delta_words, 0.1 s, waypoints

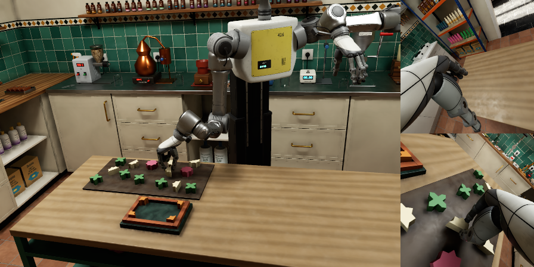R -190 745 1344, 0 100 0, -100 0 -1, 5, tips 16 35 134, 17 64 136, 7 48 76, -11 43 68. L 513 369 1278, 0 100 0, -34 0 94, 104, tips 9 10 133, 25 -112 135, 6 -113 135, -11 -113 131. Base. Camera 1631, -3 40 92, 100 7 0

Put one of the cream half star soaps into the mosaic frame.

R right 2 up 13 near 7 ccw 1 close 5t502518494i503483494m500500498r500500498 L right 0 tipaway 0 B500500500
